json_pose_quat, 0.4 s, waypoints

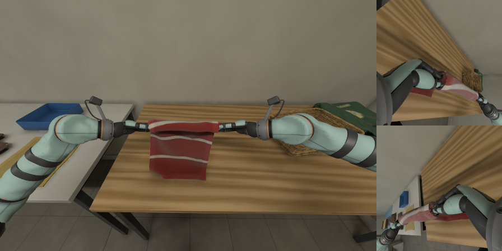R 504 -110 263, -1 100 -2, 73 -1 -68, 0, tips 12 37 105, 18 41 105, 3 42 106. L 503 126 263, 0 -100 -2, -73 -2 68, 0, tips 10 -41 104, 19 -41 105, 3 -39 104. Base. Head 0 30. Camera 171 0 543, 77 0 -64, 0 -100 0
{"right": {"position": [0.504, -0.110, 0.263], "rotation": [0.644, -0.653, -0.287, -0.278], "gripper": 0.000, "thumb": [0.012, 0.037, 0.105], "index": [0.018, 0.041, 0.105], "middle": [0.003, 0.042, 0.106]}, "left": {"position": [0.503, 0.126, 0.263], "rotation": [0.642, 0.655, -0.284, 0.280], "gripper": 0.000, "thumb": [0.010, -0.041, 0.104], "index": [0.019, -0.041, 0.105], "middle": [0.003, -0.039, 0.104]}, "base": [0.000, 0.000, 0.000], "head": [-0.001, 0.523]}

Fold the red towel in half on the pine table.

{"right": {"position": [0.527, -0.111, 0.249], "rotation": [0.626, -0.646, -0.315, -0.302], "thumb": [0.018, 0.074, 0.083], "index": [0.014, 0.017, 0.091], "middle": [0.005, 0.028, 0.098]}, "left": {"position": [0.527, 0.128, 0.249], "rotation": [0.621, 0.651, -0.313, 0.306], "thumb": [0.017, -0.073, 0.084], "index": [0.014, -0.017, 0.091], "middle": [0.005, -0.030, 0.098]}, "head": [-0.001, 0.525]}
